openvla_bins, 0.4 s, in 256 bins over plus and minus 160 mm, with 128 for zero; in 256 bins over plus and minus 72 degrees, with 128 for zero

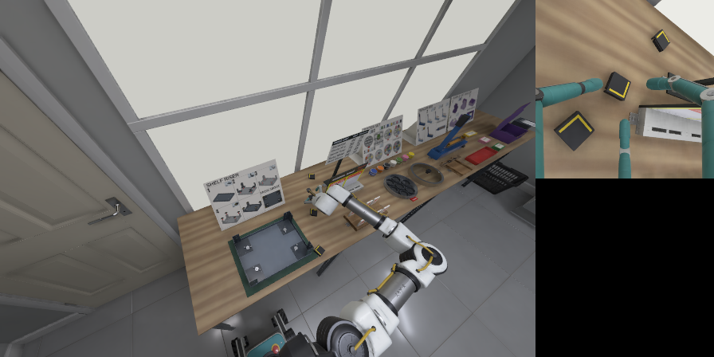R 286 110 1076, 10 -2 100, 94 -31 -10, 66, tips 0 -40 199, 34 20 200, -34 20 199. Base. Camera 966, 0 -66 -75

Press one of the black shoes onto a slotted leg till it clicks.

128 137 139 129 128 129 96 128 128 128 128 128 128 128 128 128 128 128 128
